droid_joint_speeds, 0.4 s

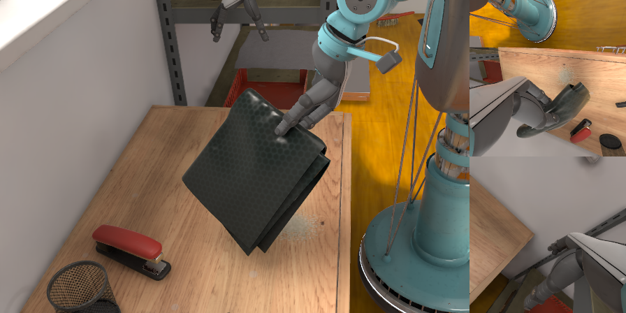R joints 87 5 -80 83 42 -88 75, 566 41 961, 0 0 -100, 100 0 0, 96, tips 15 -12 123, 21 106 124, 4 106 125. L joints 21 125 -34 125 -80 32 77, 405 495 1008, 68 48 -56, 15 66 74, 8, tips 16 -32 125, 21 -54 126, 4 -55 126. Torso joints 282. Camera 333 1090 1411, 20 -78 -60, -98 -20 -8

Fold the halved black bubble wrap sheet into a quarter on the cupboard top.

[0.00, 0.00, 0.00, 0.00, 0.00, 0.00, 0.00, 0.00, 0.000, 0.000, 0.000, 0.000, 0.000, 0.000, 0.000, 0.000, 0.000, 0.15, -0.01, -0.25, 0.07, -0.09, -0.05, -0.73, 1.00, 0.000, 0.000, 0.000, 0.000, 0.000, 0.000, 0.000, 0.000, 0.000, 0.000]
